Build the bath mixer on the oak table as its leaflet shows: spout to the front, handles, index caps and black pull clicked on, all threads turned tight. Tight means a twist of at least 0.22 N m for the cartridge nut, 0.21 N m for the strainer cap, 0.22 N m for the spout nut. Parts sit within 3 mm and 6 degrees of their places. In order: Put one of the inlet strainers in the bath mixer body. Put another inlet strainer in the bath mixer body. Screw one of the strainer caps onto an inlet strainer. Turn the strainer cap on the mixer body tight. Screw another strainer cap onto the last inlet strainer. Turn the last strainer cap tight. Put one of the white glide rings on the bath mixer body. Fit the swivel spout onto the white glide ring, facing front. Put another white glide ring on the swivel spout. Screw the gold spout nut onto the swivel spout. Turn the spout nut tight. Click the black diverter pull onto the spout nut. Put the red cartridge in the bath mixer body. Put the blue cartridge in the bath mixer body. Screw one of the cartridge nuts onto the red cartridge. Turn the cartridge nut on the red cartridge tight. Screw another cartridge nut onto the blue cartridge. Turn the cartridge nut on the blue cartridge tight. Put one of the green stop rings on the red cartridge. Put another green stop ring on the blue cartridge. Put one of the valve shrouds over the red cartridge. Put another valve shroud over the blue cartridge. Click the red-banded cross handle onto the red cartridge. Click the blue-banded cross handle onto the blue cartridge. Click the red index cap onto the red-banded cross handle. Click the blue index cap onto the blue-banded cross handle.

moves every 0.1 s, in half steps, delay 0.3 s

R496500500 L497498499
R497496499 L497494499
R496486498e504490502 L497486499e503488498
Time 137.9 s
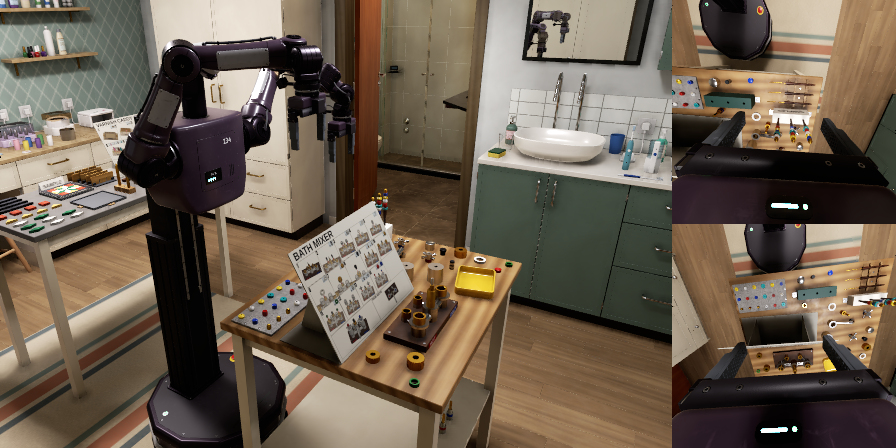C523 R480588592500600500553500585110e401533588 L503624684500600500553500585110e443545731

R494476499e503476498 L497476499e504476500
R494466499e505466497 L494466499e504464500
R494456499e505462504 L494456499e503458498
R497448499e502460515 L497446499e501454494
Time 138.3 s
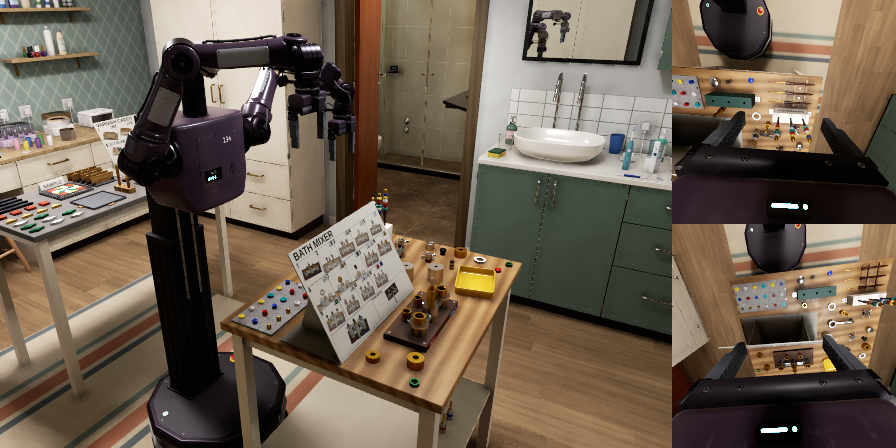C523 R480585592500600500553500585110e401530588 L503621685500600500553500585110e443542731

R497450499e502462515 L497448499e501456494
R496458500e504464507 L497456499e503458498
R496460500e507464503 L497460499e503460498
R496460498e507464503 L497460499e503460498
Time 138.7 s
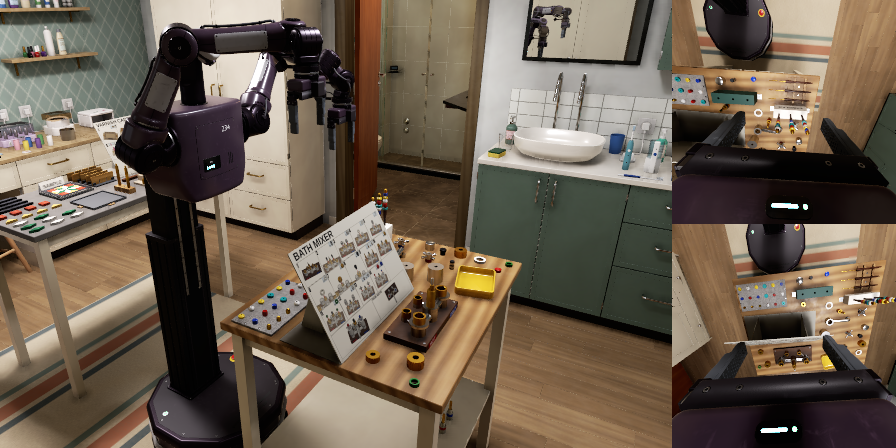C523 R480574592500600500553500585110e400521590 L503610684500600500553500585110e442533731

R496458498e505462504 L496458500e503460498
R496458500e505462504 L494456499e503460498
R496460500e504462500 L494460499e504460500
R494462499e506462499 L497460499e506460499
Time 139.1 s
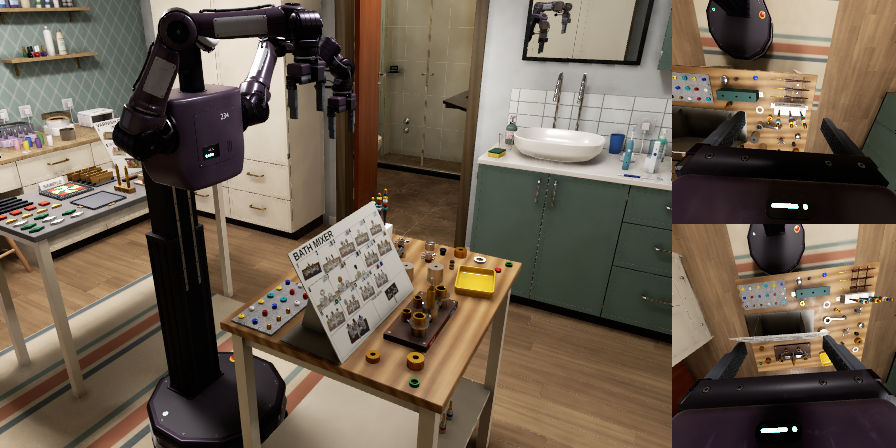C523 R480567592500600500553500585110e401514590 L503602685500600500553500585110e442526731

R496460498e504462500 L497460499e506460499
R497458499e505462504 L497456499e503458498
R494458499e505462504 L497456499e503458498
R494458499e506462501 L496458500e503460498
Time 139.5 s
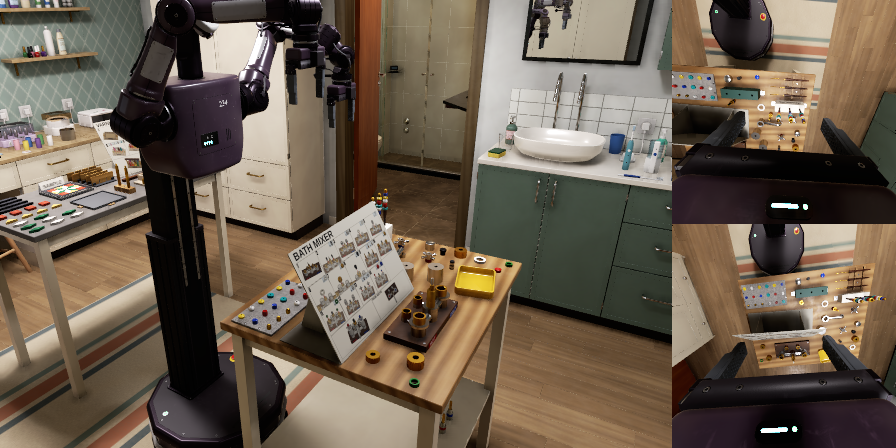C523 R480556592500600500553500585110e400503590 L503592684500600500553500585110e442515731

R496460500e504462500 L494460499e504460500
R496460500e506462501 L496460498e505460497
R494464499e507462496 L497462499e506460499
R496474498e508466486 L497472499e508466502
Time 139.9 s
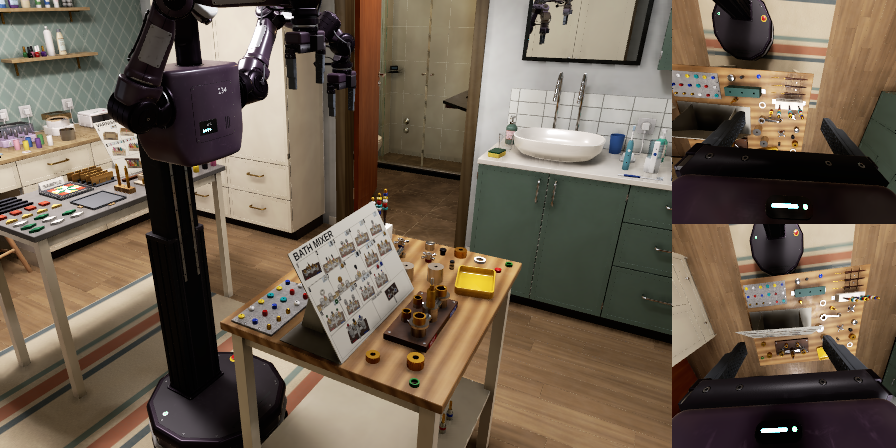C523 R480547592500600500553500585110e400493590 L503583685500600500553500585110e442505731

R496486498e506480491 L496484498e507480500
hold
hold
hold
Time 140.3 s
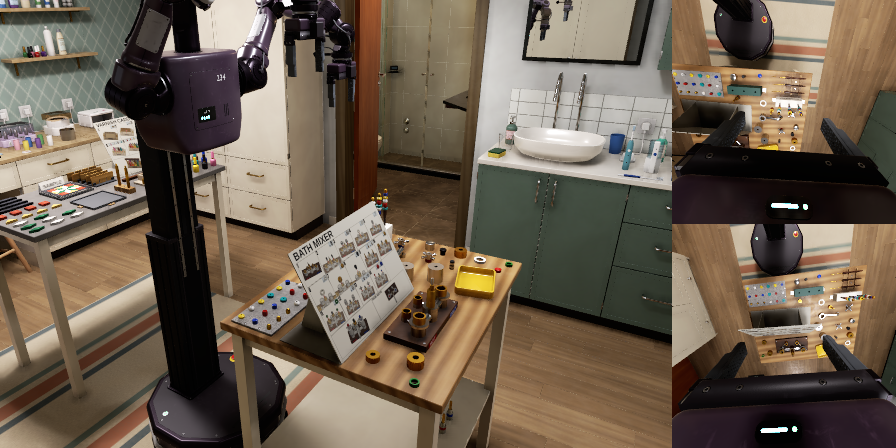C523 R480541592500600500553500585110e401486588 L503577684500600500553500585110e443498731

L496496500
hold
hold
L496500500
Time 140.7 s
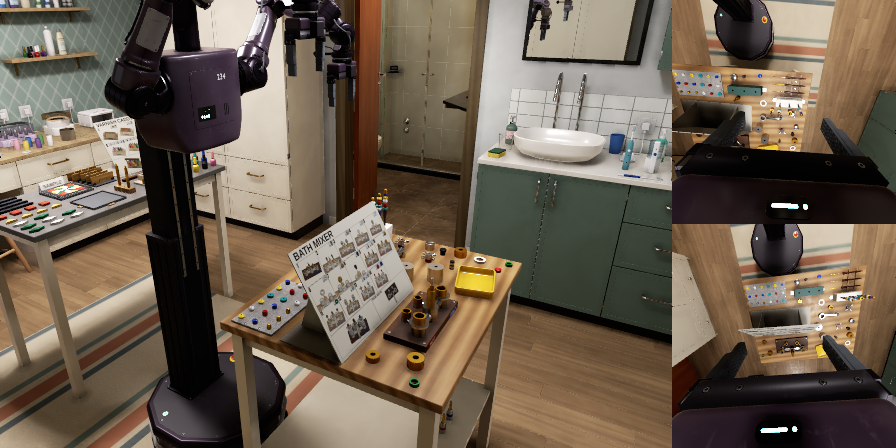C523 R480541592500600500553500585110e401486588 L503577684500600500553500585110e443499731

L498502504497502499500
L499506506493506500500
L498510508490508499500
L497514511488510500500e504530528
L495518510487512501500e506538532
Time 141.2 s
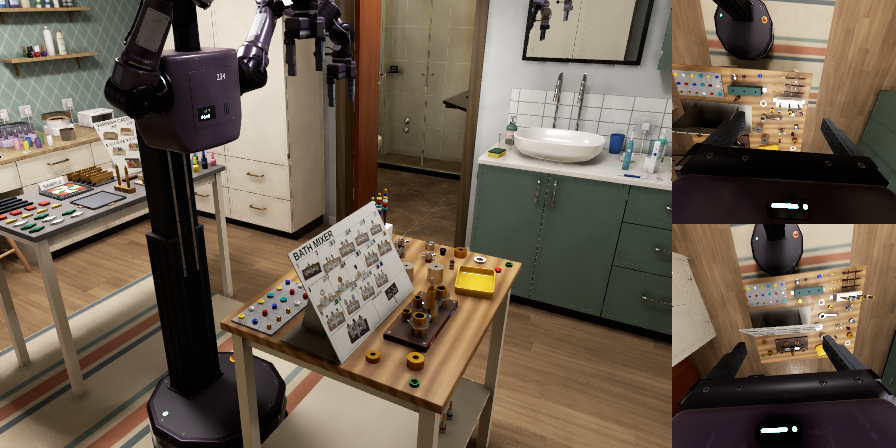C523 R480541592500600500553500585110e401486588 L503578685500600498554502584110e442500733

L495524508486516500500e505542535
L497528502483518499500e506548536
L494534494481522500500e511556536
L491540486480528498500e514564534
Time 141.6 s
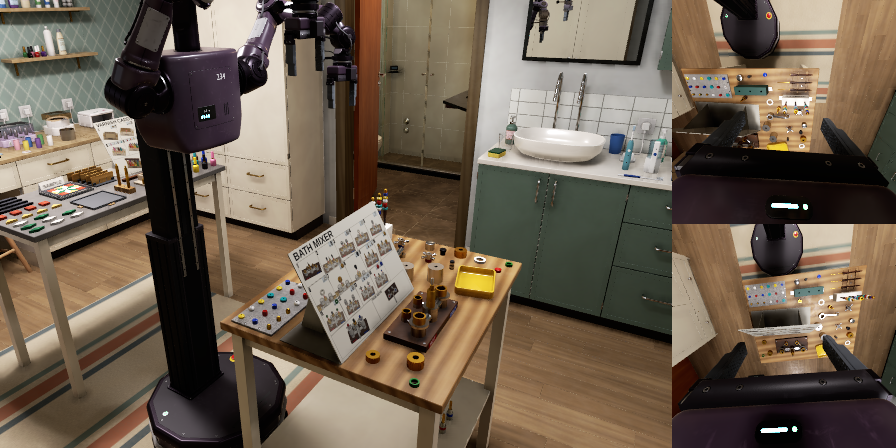C523 R480541592500600500553500585110e401486588 L503582687499599488561510579110e442508741

L491542478479532497500e519568530
L490544469479536497500e526572526
L485546457478540495500e534576516
L485548446477546493500e537578514
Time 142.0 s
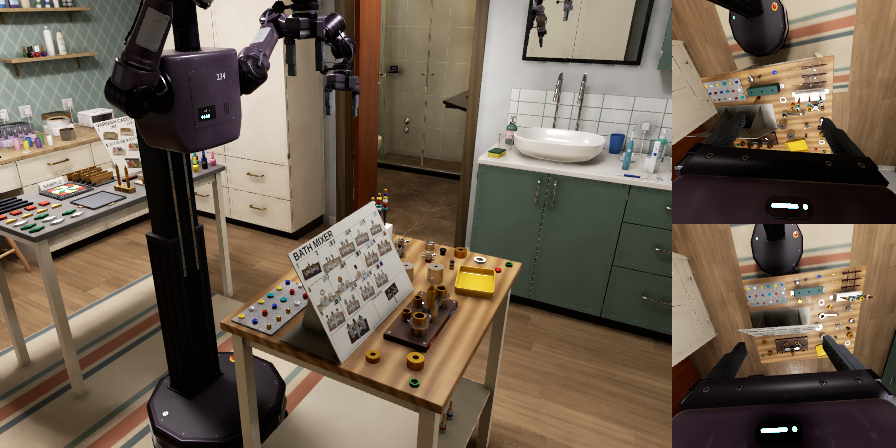C523 R480541592500600500553500585110e401486588 L503589686496597476573519566110e443518747

L481544436479550492500e547574504
L478540427481554488500e556570491
L474536422482558486500e559562484
L471532419482562483500e562554475
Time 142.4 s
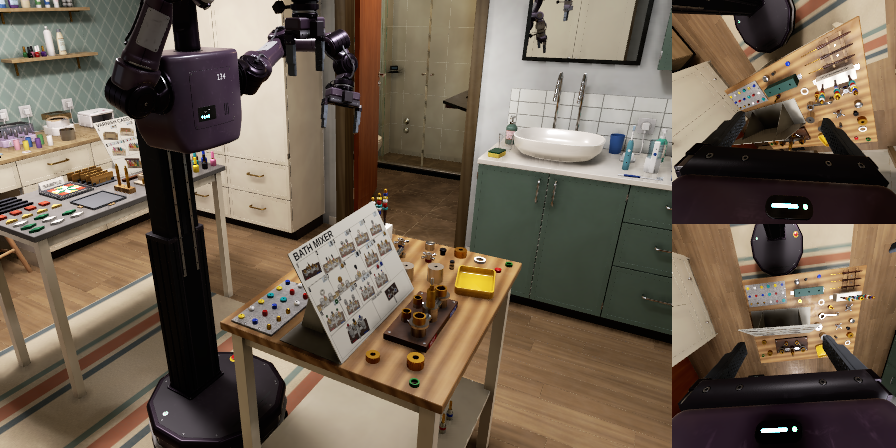C523 R480541592500600500553500585110e401486588 L500601675488591460592525531110e452539751

L469528420486564481500e566542466
L468524423488566477500
L468520430492566476500e566524454
L469516439494566475500e563510451
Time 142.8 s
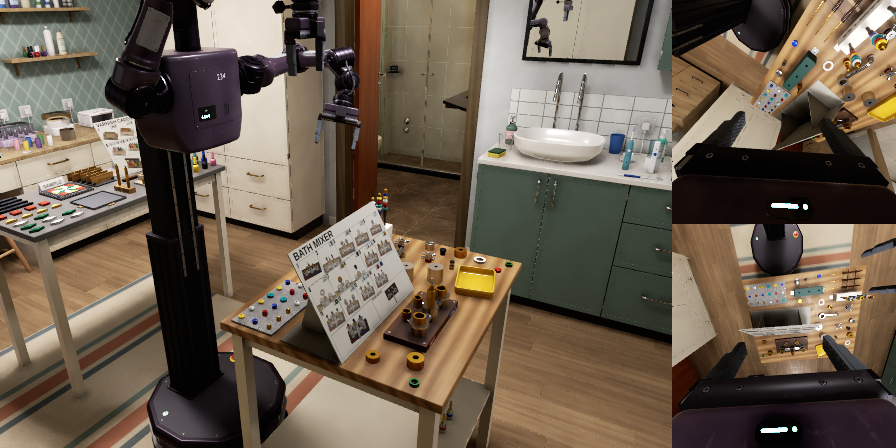C523 R480541592500600500553500585110e401486588 L495609658478587455597516483110e466551746

Re507504503 L473514449496564474500e557492448
L477514460499564472500e550480448
L482512471504562472500e548474444
L488512481506558472500e540468444
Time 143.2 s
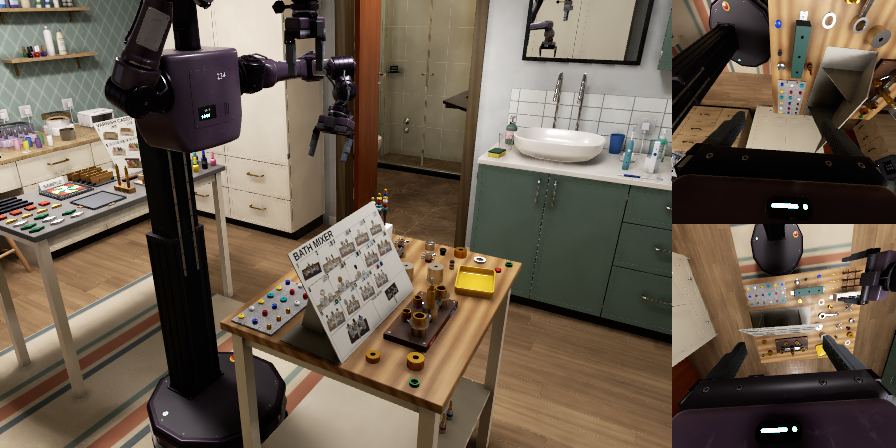C523 R480541592500600500553500585110e401486587 L489614643473589463577497436110e480553735

L495510489507552474500e532464449
L501508494508548476500e525462454
L506506501509544478500e518460458
L510502505511540479500e514460465
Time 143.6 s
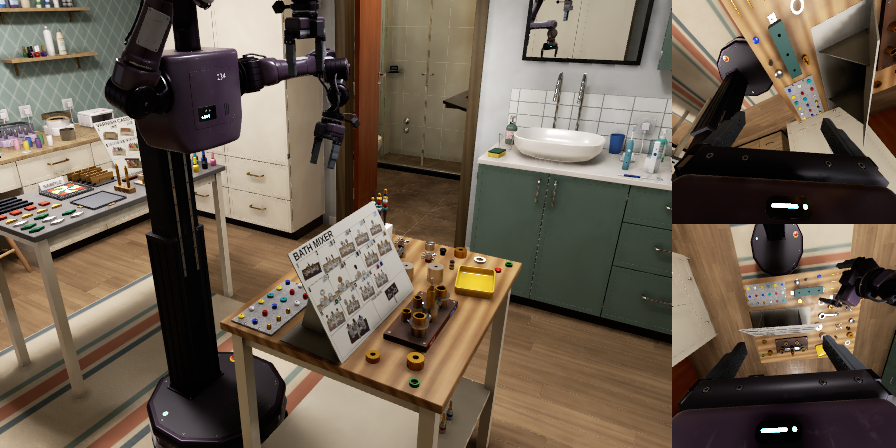C523 R480541592500600500553500585110e401486588 L487618637478595478537487408110e489546724

L513500509512534481500e510460463
L514500510511528484500e507466470
L513498509510524486500e506474475
L510496508507518489500e502478480
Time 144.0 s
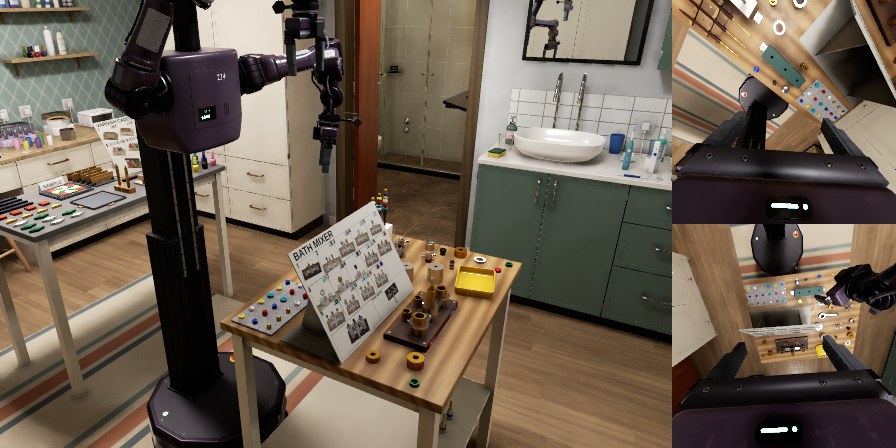C523 R480541592500600500553500585110e401486588 L488619638488599489507490401110e491539717

L506496506506512491500e501482487
L502498503504508495500e501490490
hold
L498498501
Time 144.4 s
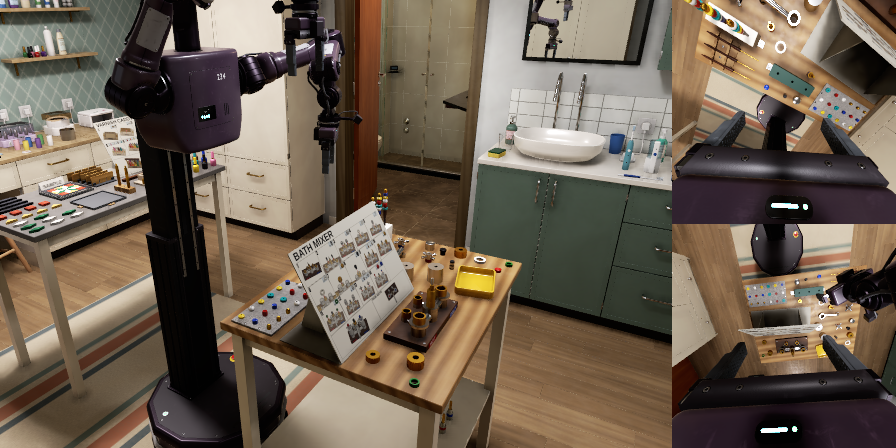C523 R480541592500600500553500585110e401486588 L492619640498600499486499401110e492532711

hold
hold
hold
hold
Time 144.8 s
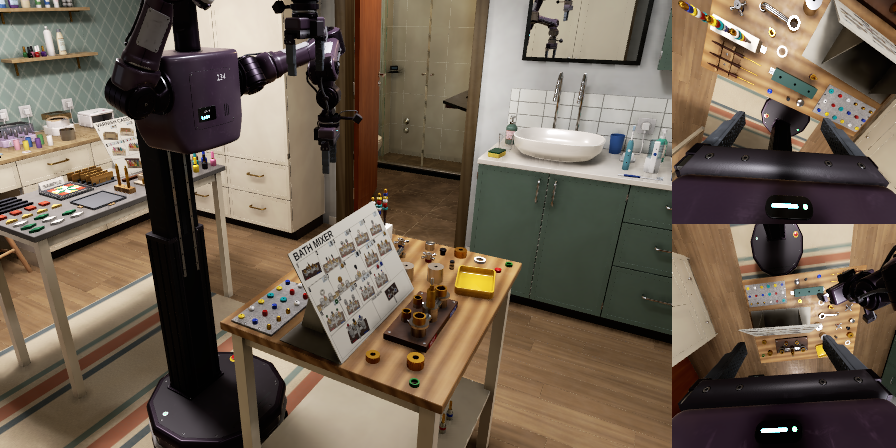C523 R480541592500600500553500585110e401486588 L493619640500600500483500401110e492531711

L494498499
L492498498
hold
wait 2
R489510490500498500500e498496478 L489510497e502492492
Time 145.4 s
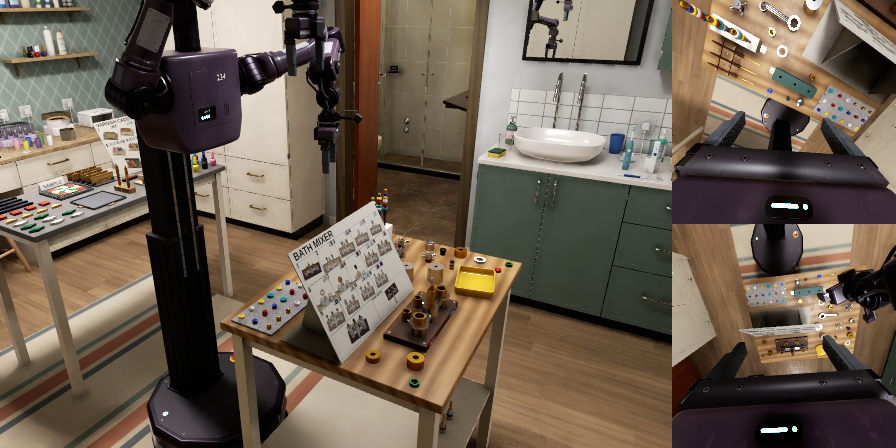C523 R480541592500600500553500585110e401486588 L492619640500600500483500401110e492531711

R483522480500496500500e489494453 L480526494500500500495e504488483
R474538462502494499500e486498429 L468548490e510502475
R467554447502490499500e484506414 L458568489501500497463e518520468
R460568436500486500500 L452586488e525536461
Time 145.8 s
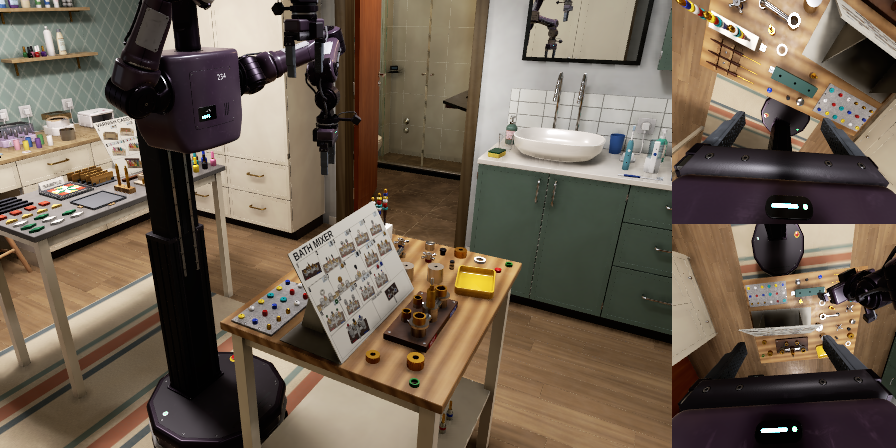C523 R479544591500600500552501586110e399485583 L491622640499600500484500401110e492530709

R456576431500482500493 L453600489500500500460e527552452
R454580430500480500500 L460610492498500501466e525576461
R454580430500480500484e477534411 L466612495498500501468e520584464
R455580432499478498500e478538417 L475612497e513576461
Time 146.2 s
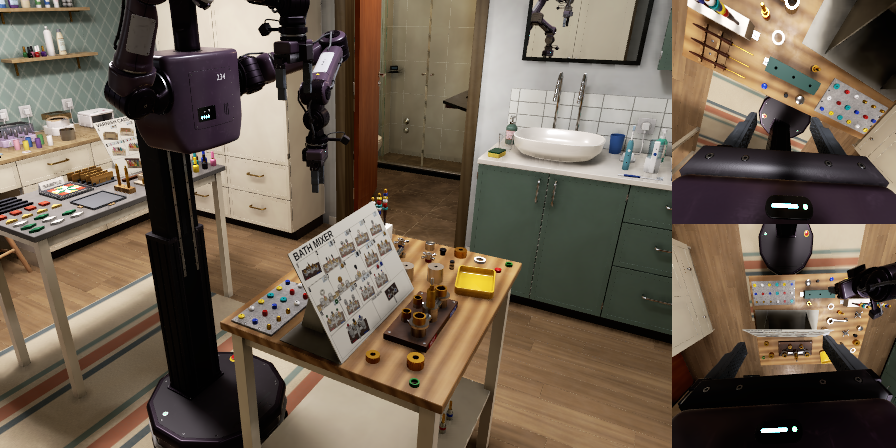C523 R471558577500600500542500591110e393487562 L481641637500600501483501401062e497537700

R454580430499476498489 L483614496499500498500e506586472
R453580428500476500500e477542434 L490614499
R453580428498476501491e480548437 L494612501
R454580427498476501500 L500598500e489572483
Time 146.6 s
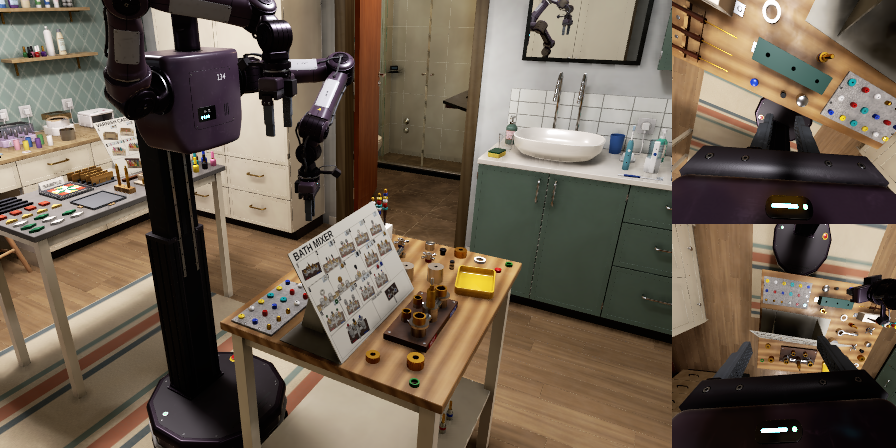C523 R461577561501600500526500597085e386494544 L476667636500600500483500401030e501556693

R454580427500474500491e475550445 L500580500e488566496
R454578430500474500500e473562442 L499556503
R452580431500474500490e473564449 L498534501
R452584438499474498500e470568453 L498514501
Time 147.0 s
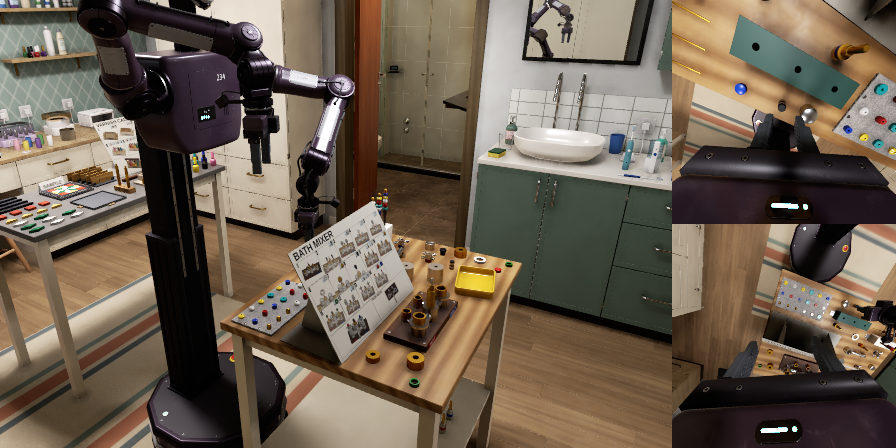C523 R453593546500600500509500600069e381502534 L476687636500600501484501401030e500568689

R446588449497474499493e466570457
R441590471498472501500e465574463
R437592494500472500500e461580468 L498498501
R436590519500474500500e461570475
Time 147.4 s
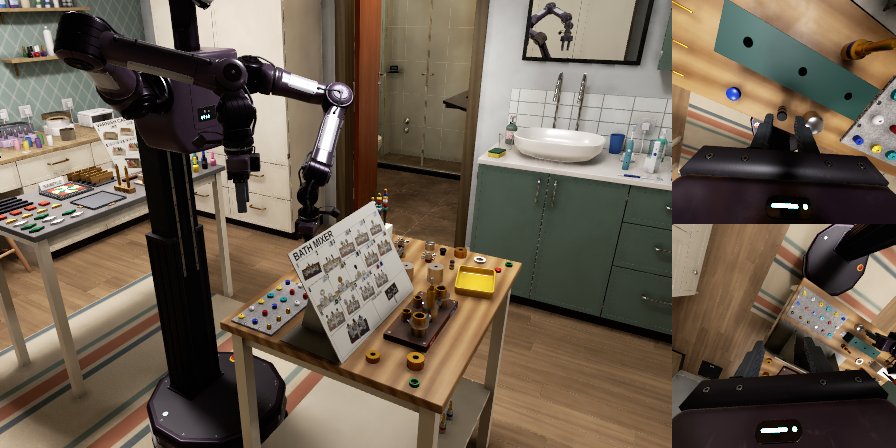C523 R441615530500600500486500599050e371520519 L476694636500600500483500401030e498574688

R435586539499476498500e466568484
R436582552499476498500e469572489
R436580557500476500500e474572493
R436578557500476500500e476562496
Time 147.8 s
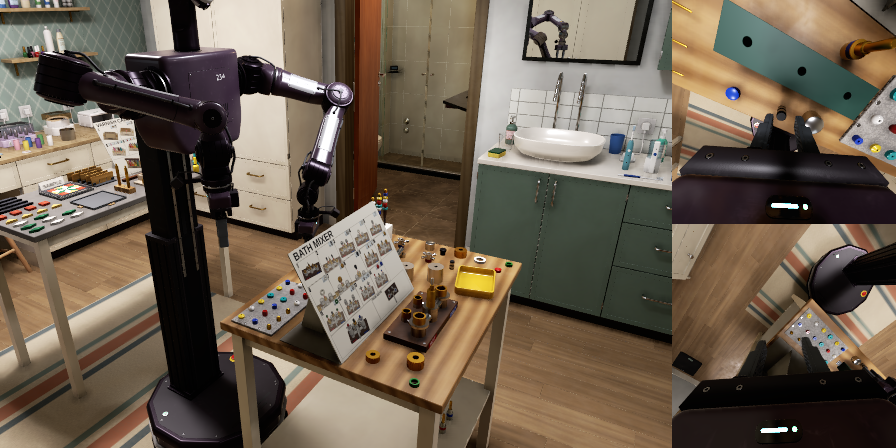C523 R427635533500600500466500594050e361537514 L476694636500600500484500401030e498574688

R437578558500478500500e482554497
R437580558500478500500e482554502
R437580558500480500500e489548502
R436580559500482500500e490546504
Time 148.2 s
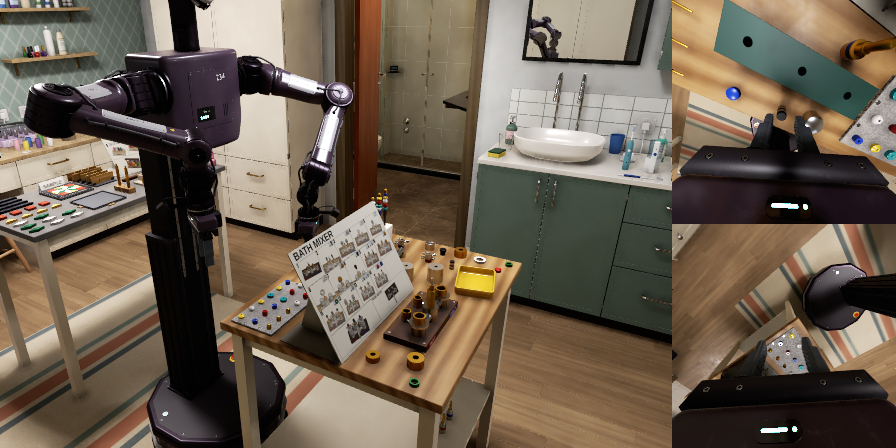C523 R415651544500600500451500587050e356549513 L476694636500600500484500401030e498574688

R436578557499482498500e491546508
R445566548499486498500e491540508
R455554540500490500500e494534506
R469538529
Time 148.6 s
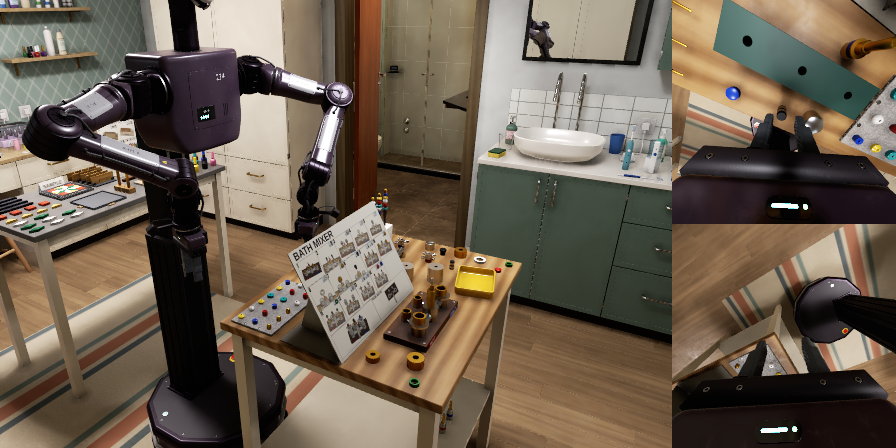C523 R399672558500600500437500578050e352562514 L476694636500600500484500401030e498574688

R481522519500498500500
R491510508
hold
R498498504
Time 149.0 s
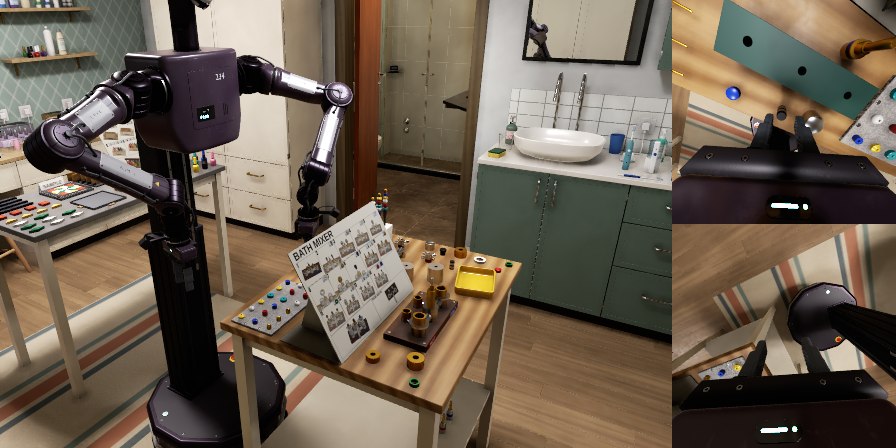C523 R392681564500600500434500575050e352568515 L476694636500600500484500401030e498574688

R498498504
hold
hold
hold
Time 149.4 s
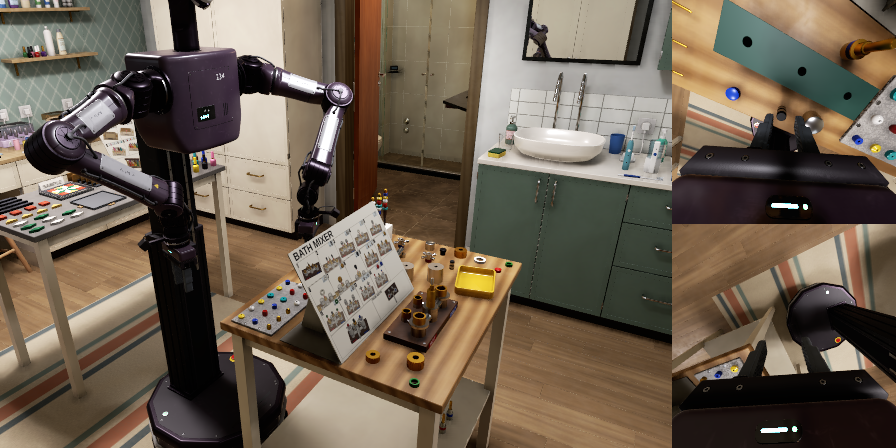C523 R392681564500600500434500575050e352568515 L476694636500600500484500401030e498574688

L502500503
R498498504
hold
L499498503
R498500501
L499506503
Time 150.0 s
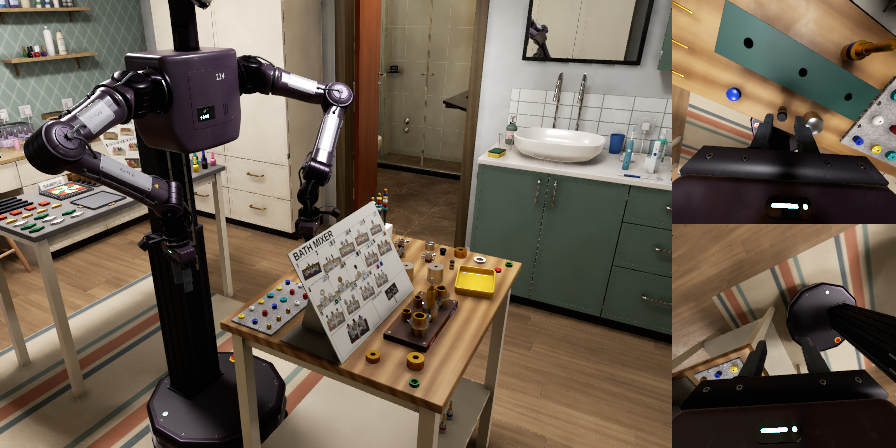C523 R391681565500600500434500575050e352568515 L476694636500600500484500401030e498574688

L499518506
L499526506
L499528506
L499522503
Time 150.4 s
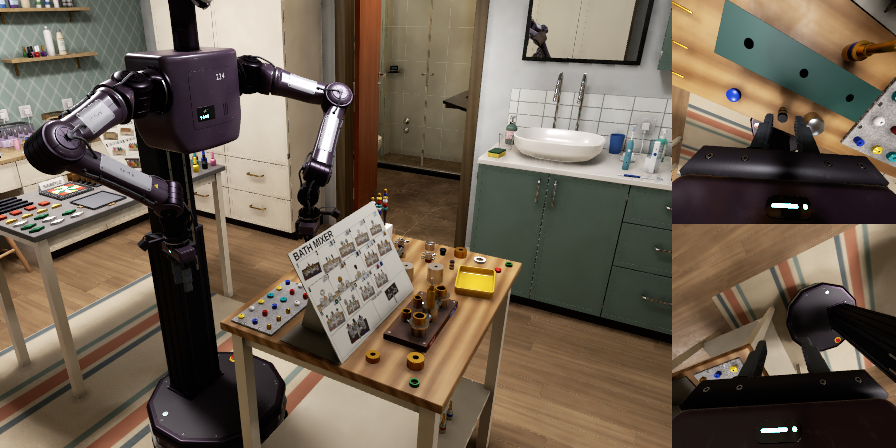C523 R391681564500600500434500575050e352568515 L476696637500600500484500401030e498575688

hold
hold
L499498503500500500481
hold
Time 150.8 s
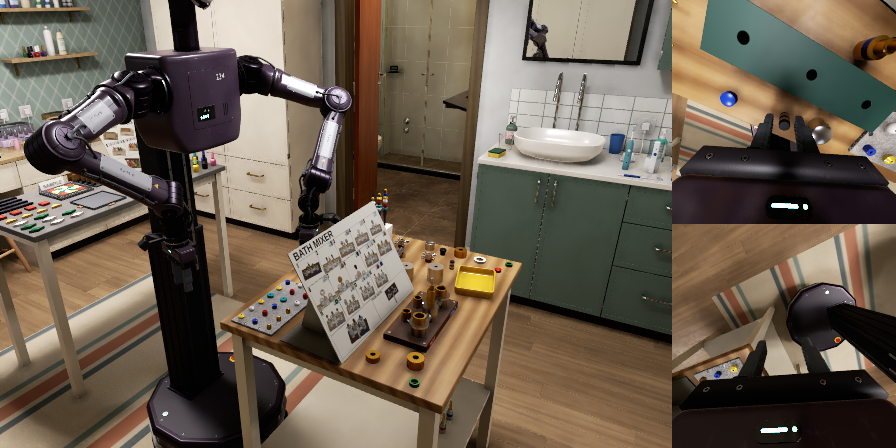C523 R391681564500600500434500575050e352568515 L476700637500600500484500401030e497578687

hold
hold
hold
hold
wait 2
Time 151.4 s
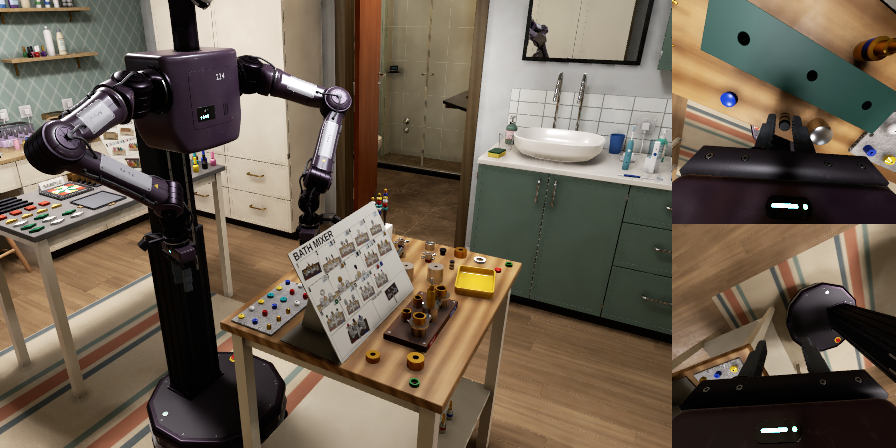C523 R391681564500600500434500575050e352568515 L476700637500600500484500401015e497578687

L498484501500500500496
L497464499
L501440497
L499420491
L502400480e512448504
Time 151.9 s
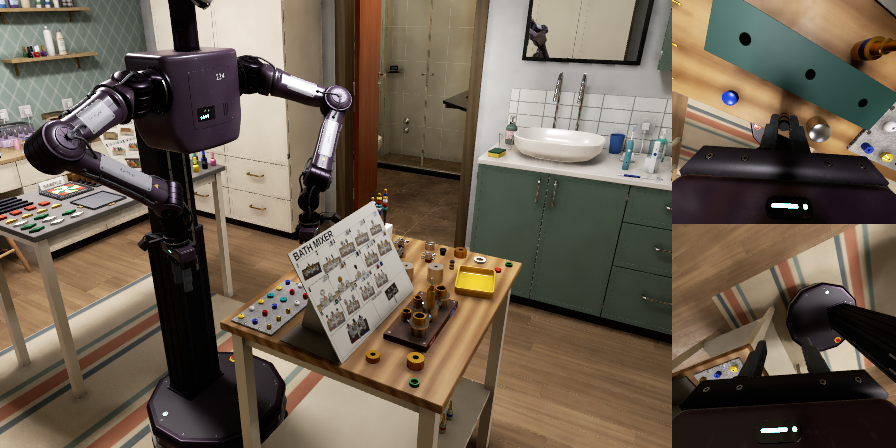C523 R391681564500600500434500575050e352568515 L476696637500600500484500401014e498576688

L502390470500502500500e512442493
L503388460
L504390453
L504392446
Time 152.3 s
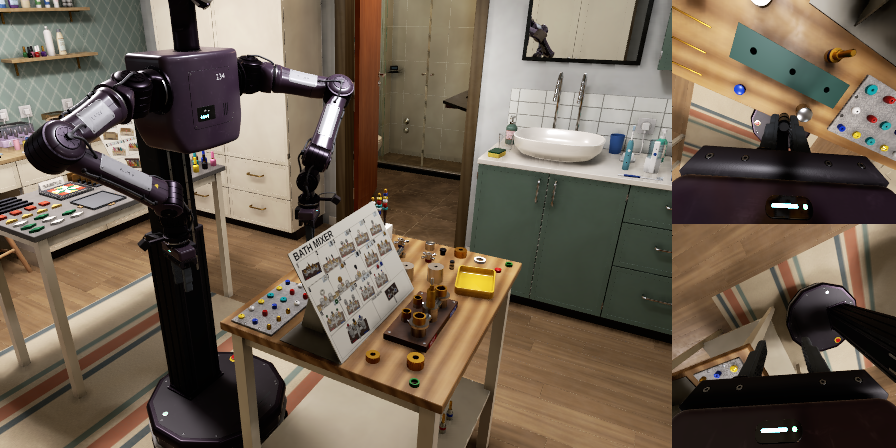C523 R391681565500600500434500575050e352568515 L477675632500600499483500401014e500565690

L506396442
L507396439e498426444
L505400440e492400442
L503412448500502500500e486408455
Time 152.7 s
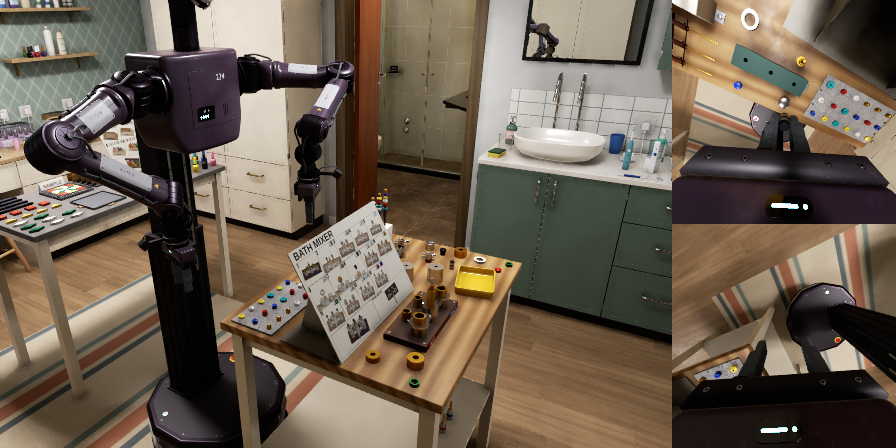C523 R391681564500600500434500575050e352568515 L478654622500600500483500402014e501556686

L502426458e482430464
L502448473e486458474
L503468486e491478486
L502486496
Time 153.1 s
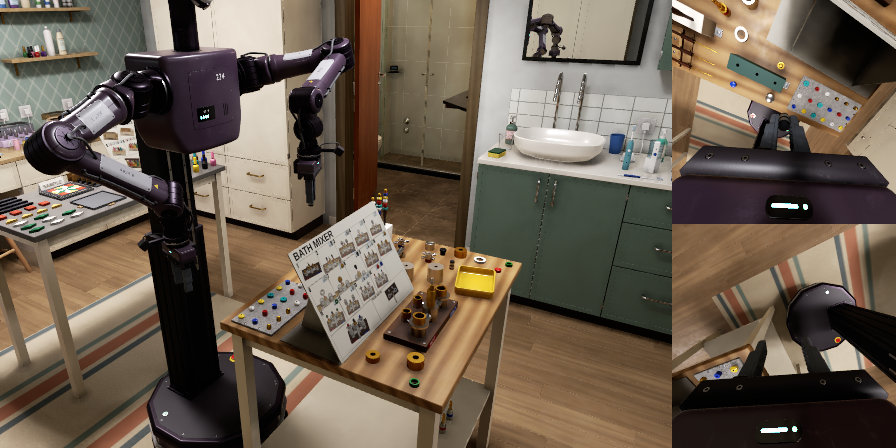C523 R391681564500600500434500575050e352568515 L479632608500600500482500402014e498534674

hold
hold
hold
hold
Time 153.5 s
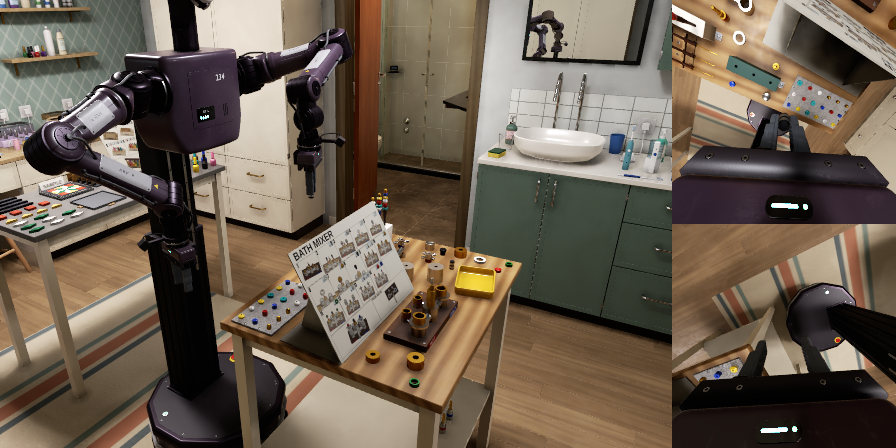C523 R391681564500600500434500575050e352568515 L480628606500600500482500402014e497531673

B505505496
B513513489
B522523481
B529531475
B536537470
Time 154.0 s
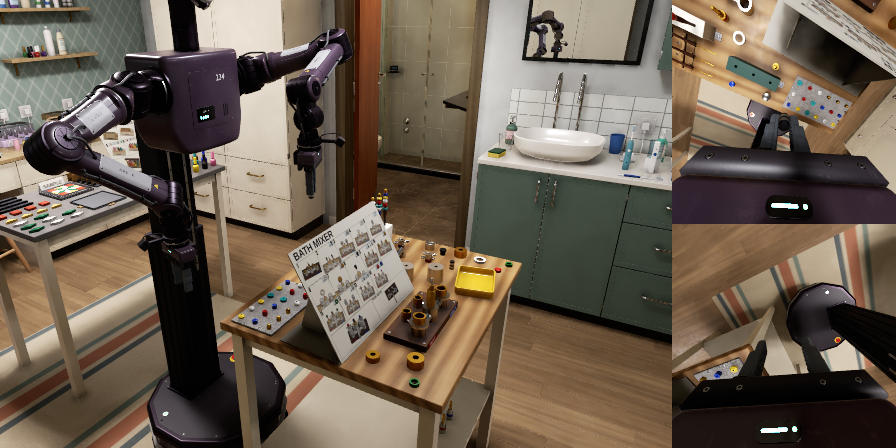C523 R392681565500600500434500575050e353568516 L480627605501600500481500402014e501531672

B541541466
B543543464
B543543463
R494500501502500499500 B541540465
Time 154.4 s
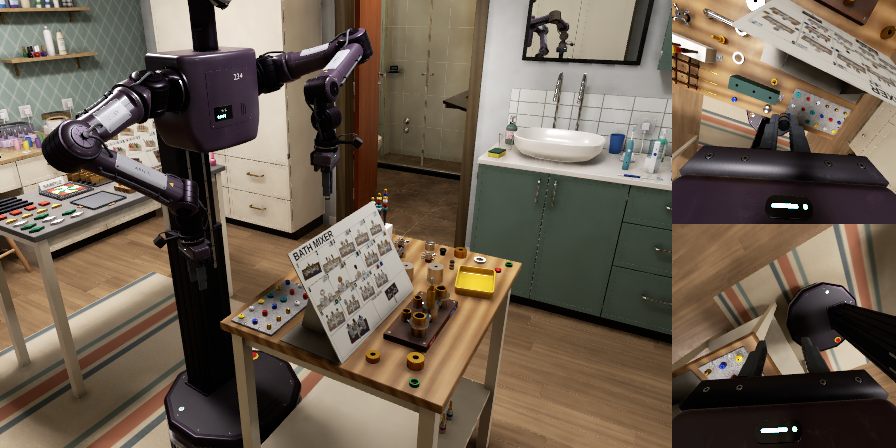C523 R406681569500600500441500580050e364568524 L498628602500600500473500404014e525532666

B537537469
B531532474
B524525479
B516516486
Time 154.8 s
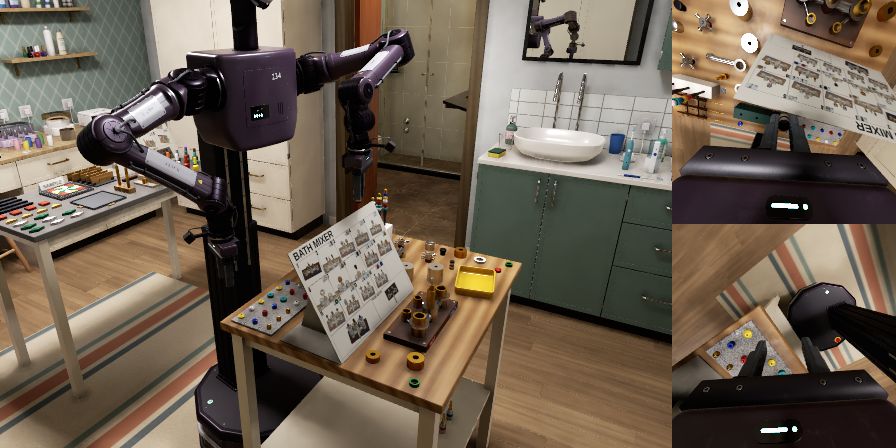C523 R424681572500600500450500587050e375568532 L519628595500600500462500407014e552531655

B507507494
B506503499
B514504500
B526507500
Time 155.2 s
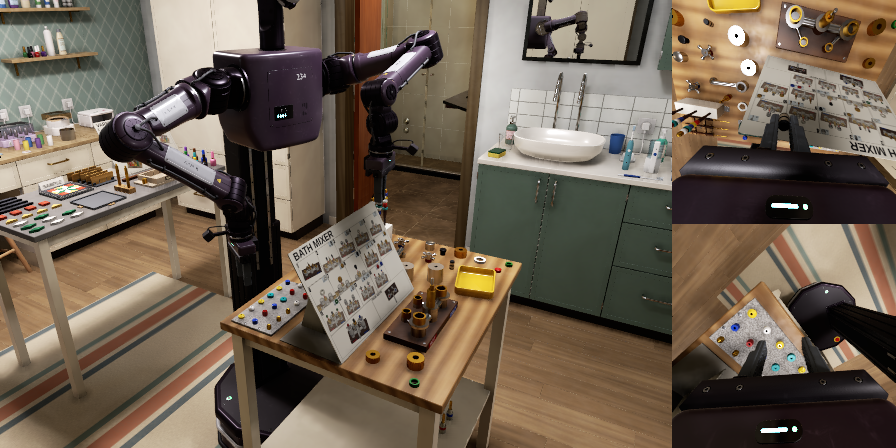C523 R433681573500600500455500589050e381568535 L530628591500600500457500410014e563531650

B534510500
B537511500
B534511500
B526508500
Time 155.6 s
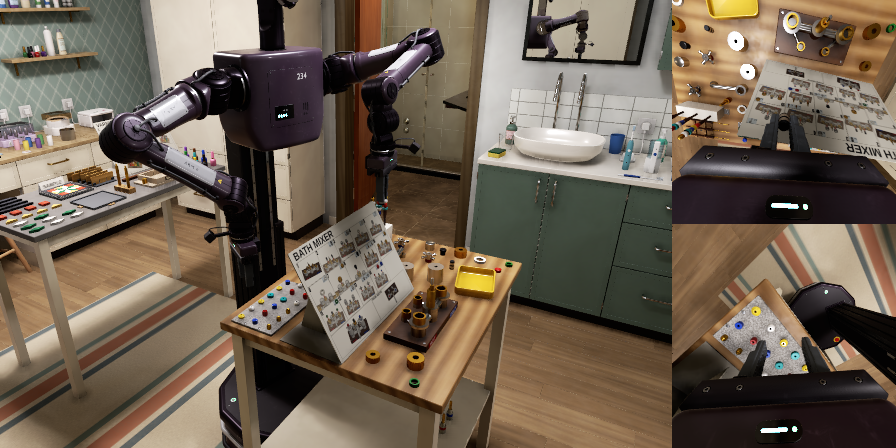C523 R437681569501600500455500589050e390568530 L533627587501600500457500410014e571531645

B513504500
hold
hold
hold
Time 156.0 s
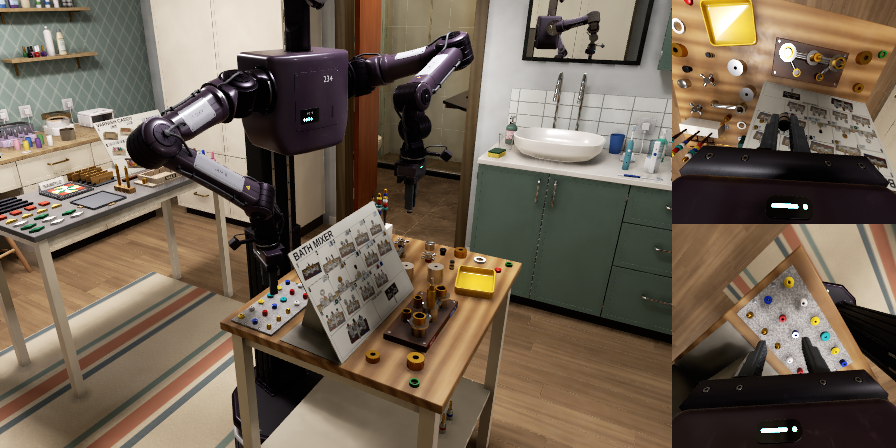C523 R453681561500600501455499589050e400568524 L549629578499600500458500409014e581531639

hold
hold
hold
hold
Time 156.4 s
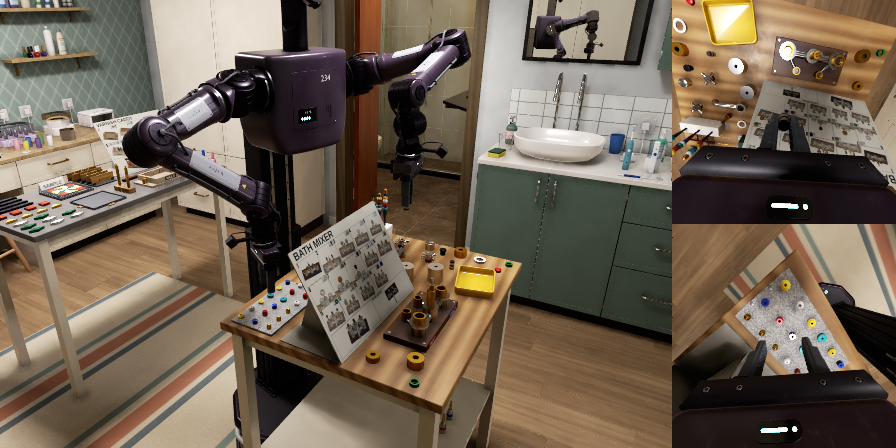C523 R450681562501600500455500589050e399568524 L546627580501600499457500410014e581531639

hold
hold
R499498506 L498500504
R506500513500496500500 L501510494
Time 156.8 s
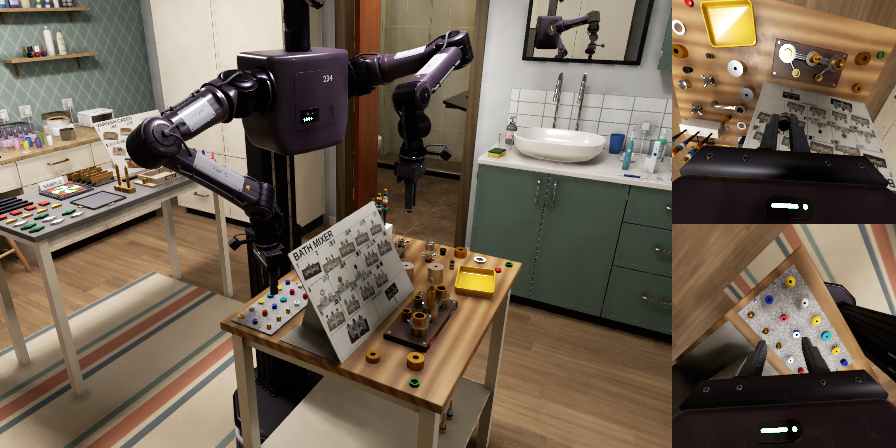C523 R452681561500600501455500589050e400568524 L548628579500600500457500410014e582531639

R510502527500488500500 L500522486
R515502550500478500500 L498538475
R520502570500466500500 L497552464
R525504588500452500500 L495566454
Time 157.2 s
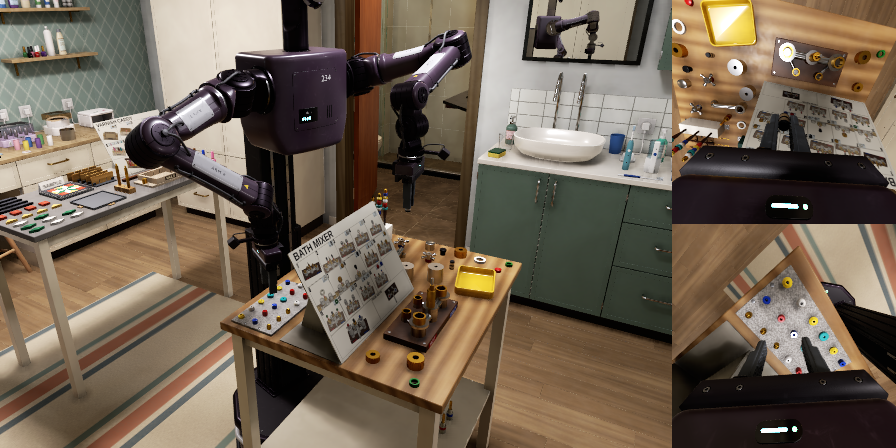C523 R452681563501600500453500588050e402569523 L547629578500600500457500410014e581533637

R528504601500440500497e622566494 L492576446
R531504606500432500500e640574512 L493582443
R532506607499430498500e642578534 L494584442
R533506609499428498500e639578557 L494588445497502499500
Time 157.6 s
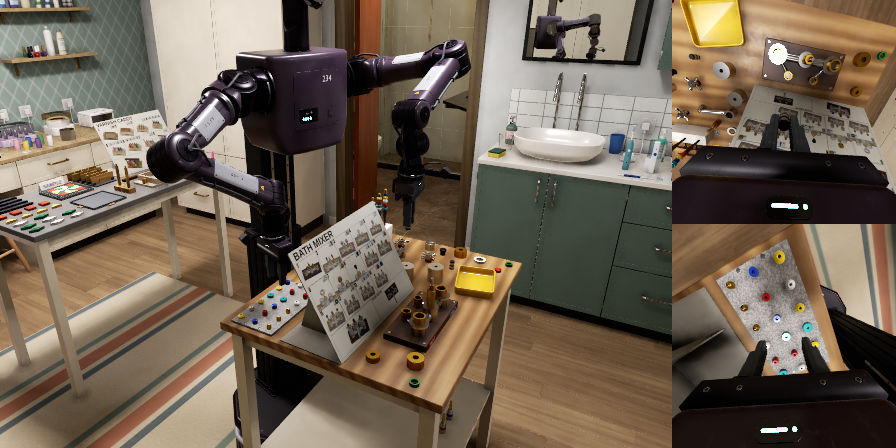C523 R457682580500600501428500569050e422581521 L546643568500600501457501410014e577542625

R530508608500428500500e629572577 L492588450
R529514607500434500500e612560588 L492590458
R529524600500442500500e591546589 L496590467
R522536576500456500500 L496580479
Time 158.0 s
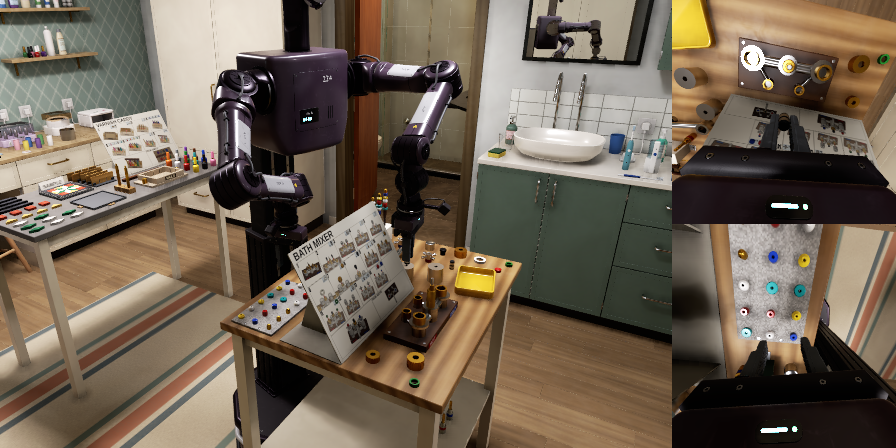C523 R464684603501600501402500521047e452599533 L545662555500600500457500410014e567555612

R514542553500470500500 L498564489
R505538527500486500500 L500544496
R501526509 L499526498500500500500
R500512500 L498512501
